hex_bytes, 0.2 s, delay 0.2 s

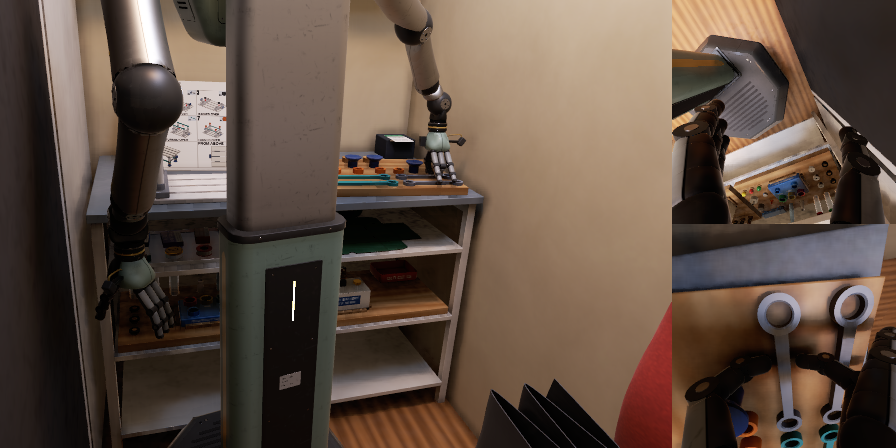R 347 471 1737, 4 99 -10, 24 -11 -97, 24, tips 0 -22 129, 23 101 131, 0 19 130, -23 97 134. L -390 630 1029, -2 100 -1, -98 -2 22, 126, tips 0 76 145, 23 -74 147, 0 -74 147, -23 -74 147. Base. Camera 1301, 2 35 94, 100 -6 0

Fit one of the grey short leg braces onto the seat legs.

800800800800800800E3A8008268008008008008007CD800800800800800800800800800800000800800800800800800800800800800800800800800800
